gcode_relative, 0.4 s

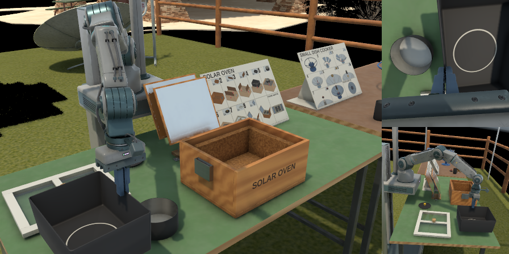R 663 -296 157, 0 -5 -100, 8 -100 4, 3. Base. Camera 1415 -608 656, -76 52 -39, 57 82 -2

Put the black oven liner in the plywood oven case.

G91 G1 X-4.4 Y22.5 Z84.5 A0.6 B0.1 C12.5 S0.1
